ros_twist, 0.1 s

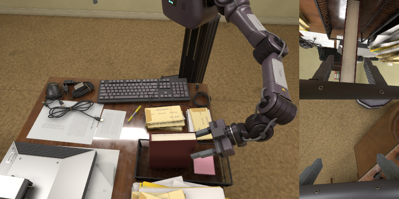R 443 -318 310, 0 0 -100, 0 100 0, 110. L 594 532 148, 67 -55 -50, 63 78 -1, 60. Camera 932 691 790, -43 -48 -76, -75 66 1

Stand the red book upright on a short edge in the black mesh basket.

right_twist: {linear: {x: 0.000, y: 0.000, z: 0.000}, angular: {x: 0.00, y: 0.00, z: 0.00}}
right_gripper: {position: 0.110}
left_twist: {linear: {x: -0.126, y: 0.098, z: 0.130}, angular: {x: 0.00, y: 0.00, z: 0.00}}
left_gripper: {position: 0.060}
